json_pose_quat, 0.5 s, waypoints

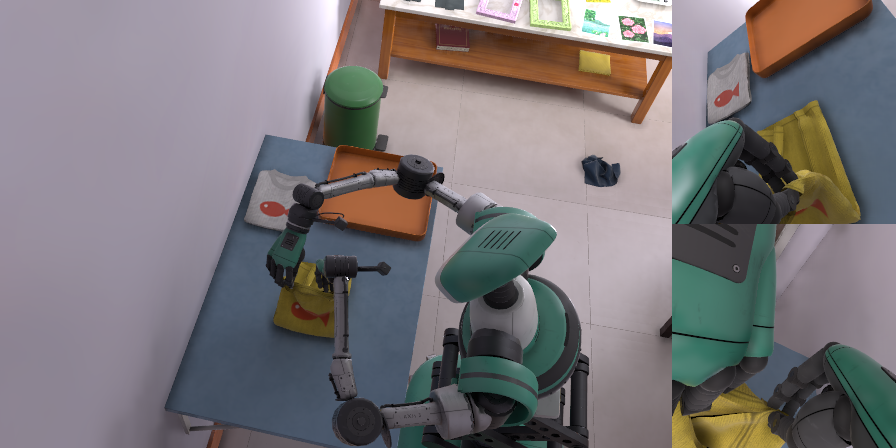R 598 -20 173, 0 21 -98, 25 95 20, 0, tips 16 40 123, 22 54 126, 4 55 125, -13 49 122, -28 51 109. L 477 -22 174, 0 20 -98, -27 94 19, 0, tips 15 -39 123, 20 -55 126, 4 -54 125, -13 -49 121, -28 -51 109. Base. Camera 347 861 1705, 9 -57 -81, -98 -21 4
{"right": {"position": [0.598, -0.020, 0.173], "rotation": [0.013, -0.126, -0.986, -0.105], "gripper": 0.000, "thumb": [0.016, 0.040, 0.123], "index": [0.022, 0.054, 0.126], "middle": [0.004, 0.055, 0.125], "ring": [-0.013, 0.049, 0.122], "little": [-0.028, 0.051, 0.109]}, "left": {"position": [0.477, -0.022, 0.174], "rotation": [0.012, -0.135, 0.986, 0.100], "gripper": 0.000, "thumb": [0.015, -0.039, 0.123], "index": [0.020, -0.055, 0.126], "middle": [0.004, -0.054, 0.125], "ring": [-0.013, -0.049, 0.121], "little": [-0.028, -0.051, 0.109]}, "base": [0.000, 0.000, 0.000]}

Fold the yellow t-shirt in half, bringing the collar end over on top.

{"right": {"position": [0.596, -0.061, 0.143], "rotation": [0.018, -0.124, -0.984, -0.127], "thumb": [0.017, 0.057, 0.116], "index": [0.020, 0.041, 0.121], "middle": [0.005, 0.051, 0.123], "little": [-0.027, 0.052, 0.109]}, "left": {"position": [0.475, -0.063, 0.144], "rotation": [0.016, -0.134, 0.983, 0.122], "thumb": [0.017, -0.057, 0.116], "index": [0.020, -0.044, 0.121], "middle": [0.004, -0.051, 0.123], "ring": [-0.012, -0.050, 0.122], "little": [-0.027, -0.052, 0.109]}}
